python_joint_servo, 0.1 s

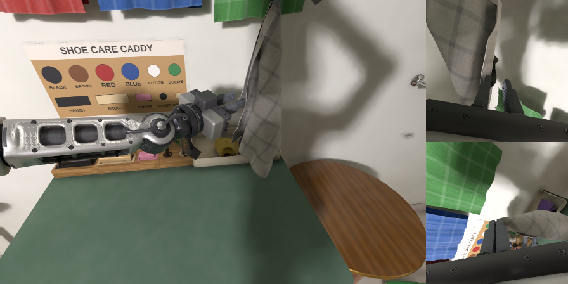R joints 106 44 -62 109 -121 97 108, 519 -193 1257, 87 -4 -50, -41 -62 -66, 2. L joints 88 18 -103 90 -41 -19 -60, 553 -143 1053, 53 -85 0, 83 52 20, 22. Torso joints 377. Base. Head -10 37. Camera 126 -15 1264, 79 -14 -60, -17 -98 0
right.servo_j([1.858, 0.763, -1.085, 1.906, -2.116, 1.691, 1.881])
right.gripper.move(0.002)
left.servo_j([1.544, 0.311, -1.789, 1.573, -0.723, -0.340, -1.044])
left.gripper.move(0.022)
torso.move(0.377)
base.move(0.000, 0.000, 0.000)
head.move(-0.174, 0.646)

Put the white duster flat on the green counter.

right.servo_j([1.858, 0.763, -1.085, 1.906, -2.116, 1.691, 1.882])
right.gripper.move(0.000)
